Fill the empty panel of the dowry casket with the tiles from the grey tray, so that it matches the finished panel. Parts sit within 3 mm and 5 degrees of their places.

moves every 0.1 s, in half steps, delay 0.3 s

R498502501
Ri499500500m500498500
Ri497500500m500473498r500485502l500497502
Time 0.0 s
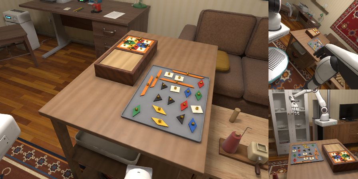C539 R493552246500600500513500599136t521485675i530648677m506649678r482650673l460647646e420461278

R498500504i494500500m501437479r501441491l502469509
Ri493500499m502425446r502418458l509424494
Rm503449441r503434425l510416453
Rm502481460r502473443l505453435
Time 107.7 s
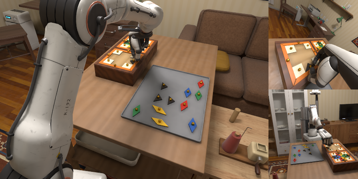C539 R503614459500600500480500598005t525547655i525586657m509562605r486557594l470556584e471527338

R578546437498506501500
R576552439497506500500
R572554442499508498500
R563550447
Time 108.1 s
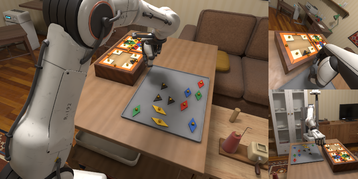C539 R520618446499600501484499599005t525547655i525586657m509562605r486557594l470556584e475525333

R551544458499504498500
R537536469499504498500
R523528478499504498500
R511516488
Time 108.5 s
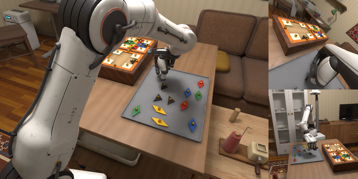C539 R535629435499600500488500599005t525547655i525586657m509562605r486557594l470556584e481527331

R505510493
hold
hold
hold
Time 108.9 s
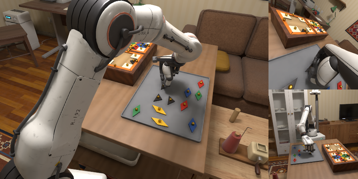C539 R540634432500600500490500600005t525547655i525586657m509562605r486557594l470556584e484528331

hold
hold
R497500500
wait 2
R499500498
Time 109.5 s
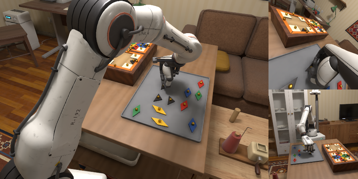C539 R540634431500600500490500600005t525547655i525586657m509562605r486557594l470556584e485528331

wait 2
R499506498
R499512496
R499516496
R499514498t500503500i500497500
R499510498t499505500i500495500
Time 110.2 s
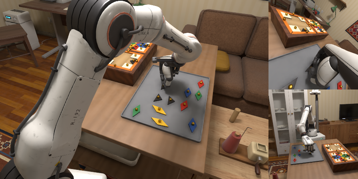C539 R540635432500600500490500600005t525547655i525586657m509562605r486557594l470556584e485528331

R499506498i500495500
Rt500504500i501495500
Rt501503500i501495500
Rt500504500i500495500
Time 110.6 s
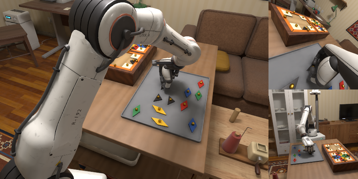C539 R540638431500600500490500600001t524550655i525583657m509562605r486557594l470556584e485529331

Rt500500498i500498498m500500499r500500499
Rm500500497r500501497l501500498
Rm500500496r500501497l501500497
R499498498t501502499r500501497
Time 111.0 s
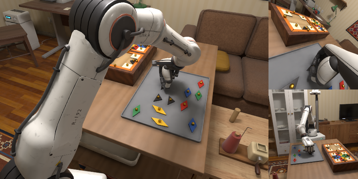C539 R540638431500600500490500600000t524553656i526579658m509562605r486557594l470556584e485529331

R499486498
R497470500
R491450505i500499500m500500498r500500499l500500499
R481436511
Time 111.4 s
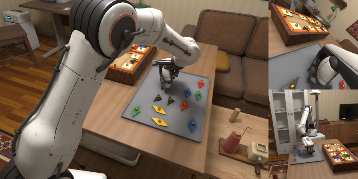C539 R540638431500600500490500600000t524551654i526579656m509562602r486558591l470556581e485529331

R460428523500502500500
R439434536
R422446547500504500500
R416458552500504500500
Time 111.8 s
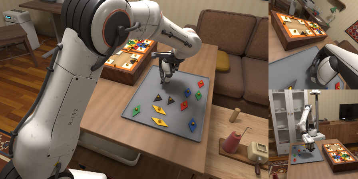C539 R538628432500600500490500600000t524552654i526579657m509562600r486558589l470556581e482526329

R410470555500504500500
R409476556502506499500
R409484556503506500500
R409488556501506502500
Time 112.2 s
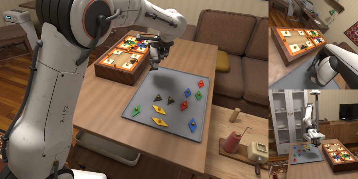C539 R522616442500600500493500600000t524552654i526579657m509562599r486558589l470556580e474523328

R409492556500504500500
R406494556502504499500
R407500554503506500500
R412502553503506500500
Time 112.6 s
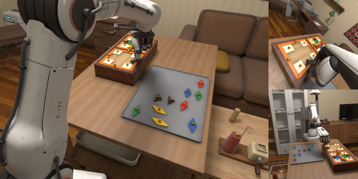C539 R502612454500600499498500600000t524552654i526579657m509562599r486558589l470556580e467522331

R422506547503504500500
R434510540501504502500
R452514527
R469516519503502500500
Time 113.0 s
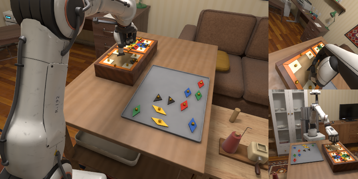C539 R482611466501600499502501600000t524552654i526579657m509562599r486558589l470556580e461524336

R485512507503502500500
R497508500
hold
hold
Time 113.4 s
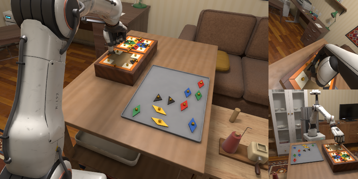C539 R471614473500600500504500600000t524552654i526579657m509562599r486558589l470556580e457526341

R500502497
hold
hold
hold
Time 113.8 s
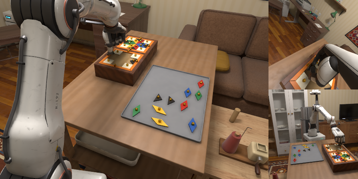C539 R470615473500600500505500600000t524552654i526579657m509562599r486558589l470556580e457526341

hold
hold
R502500499
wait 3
R502508496500498500500
R503516497498496501500
R502522499498496501500
R502520499
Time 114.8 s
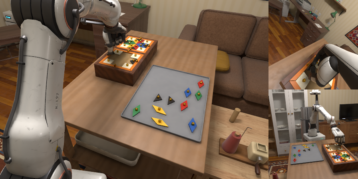C539 R470615473500600500505500600000t524552654i526579657m509562599r486558589l470556580e457526341

R500514497
R500510497
R499508498
R497506500
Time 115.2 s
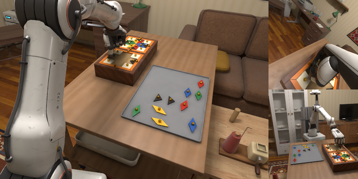C539 R471619473500600499502501600000t524552654i526579657m509562599r486558589l470556580e458527343

R494502500
Rt500501500
R499502498i500499500
Rt500499500i500501500
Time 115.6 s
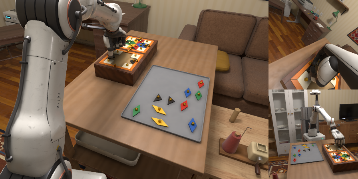C539 R470620473500600499502501600000t524552654i526579657m509562599r486558589l470556580e458528343

Rt500498500i500502500
Rt500497500i500503500
Rt500497500i499503500
R499500498t500497500i499504500
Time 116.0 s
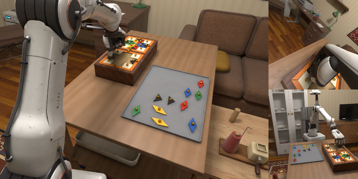C539 R470620473500600499502501600000t524552655i526579657m509562599r486558589l470556580e458528343

Rt500499500i499504500m500500503r500500502l500500502
Rr500500503
Ri500501500m499500503l500500503
Rm499500503r499500502
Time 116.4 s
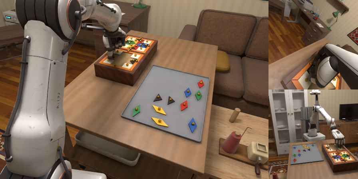C539 R470621473500600499502501600003t524548655i525583657m509562599r486558589l470556580e458528343

hold
Rm500500502r500500501l501499501
hold
hold
R502488499
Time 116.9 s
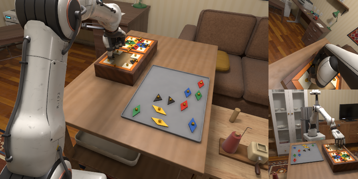C539 R470620473500600499502501600005t524548655i525586657m509561605r486557593l470555584e458528343

R505474493
R517460480
R530458464
R549468446
R561482430500498500500
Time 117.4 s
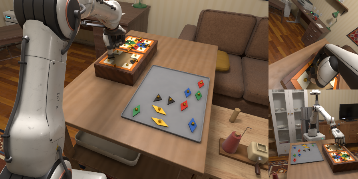C539 R470617473500600499502501600005t524548655i525586657m509561605r486557593l470555584e458527342

R569494424
R569502421
R569510421497498500500
R569514421
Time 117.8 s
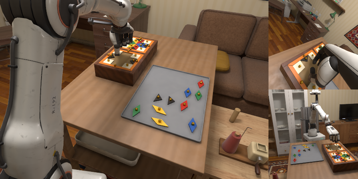C539 R482610460500600500502500600005t524548655i525586657m509561605r486557593l470555584e459522333

R568516422498498501500
R569518421498498501500
R569522424
R569526424497498500500
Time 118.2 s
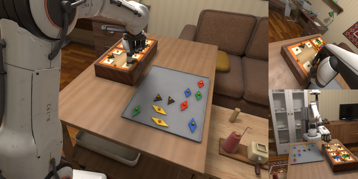C539 R497612444500600501501499600005t524548655i525586657m509561605r486557593l470555584e462518323

R566530423
R565532425499498498500
R563538426
R561544430
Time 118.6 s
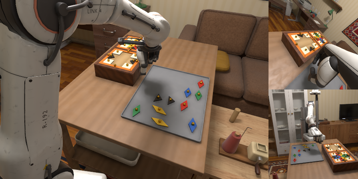C539 R512617428499600501499499600005t524548655i525586657m509561605r486557593l470555584e464516316

R549548443497498500500
R536550456
R522546474
R509536489
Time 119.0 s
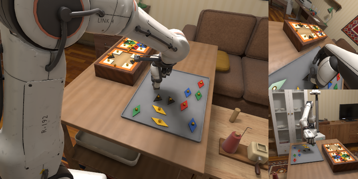C539 R526625413500600501498499600005t524548655i525586657m509561605r486557593l470555584e468516313

R502522496
R499512498
R497506500
hold
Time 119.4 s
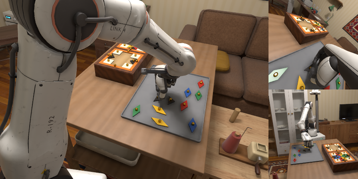C539 R531634408500600500497500600005t524548655i525586657m509561605r486557593l470555584e473518315

hold
hold
hold
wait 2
R497500500
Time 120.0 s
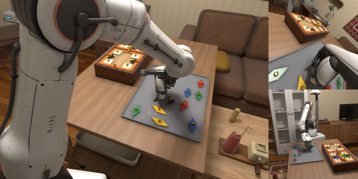C539 R530635408500600500497500600005t524548655i525586657m509561605r486557593l470555584e473518315

hold
R499502498
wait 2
R499506498
R499512498
R499516498
R499514498t500503500i500497500
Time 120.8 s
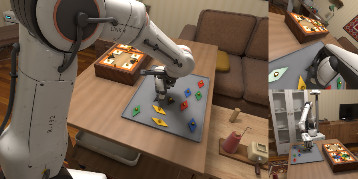C539 R530635408500600500497500600005t524548655i525586657m509561605r486557593l470555584e473518315

R499512498t500505500i500495500
Ri501494500
R499504498t500503500i501494500
Rt500503500i501494499
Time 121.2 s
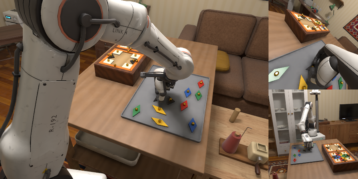C539 R530637408500600500497500600004t524549655i525585657m509561605r486557593l470555584e474518316

Rt500503500i500498499
Rt500500499m500500499r500500499l500500499
Ri500498498m500500497r500500498l500501498
Rm500500496r500500497l500501497
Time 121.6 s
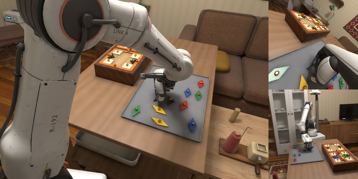C539 R530638408500600500497500600000t524553655i526579658m509561605r486557593l470555584e474518316

R500500500t500502499i500497499r500500497
R500492500
R498480501
R495466504
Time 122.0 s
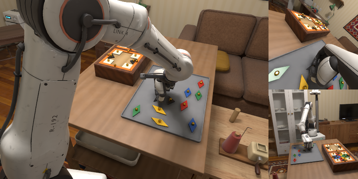C539 R530638408500600500497500600000t524552655i526579657m509562602r486557591l470556582e474518316

R493454511
R487448524500508500500
R480448538500516500500t501502499m500500499r499501499l501500499
R473454549500524500500
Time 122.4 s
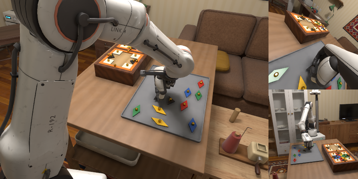C539 R530634409500600500497500600000t524552655i526579657m509562601r486557590l470556581e472518315

R471462556500532500500
R471470556500534500500
R471474556502532499500
R471480553502530499500
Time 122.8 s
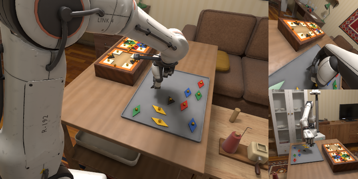C539 R526623416500600500509500600000t525551655i526578657m509562600r486558589l470556581e467516313

R471480553502530499500
R471482553502530499500
R471484553502532499500
R470488554502532499500
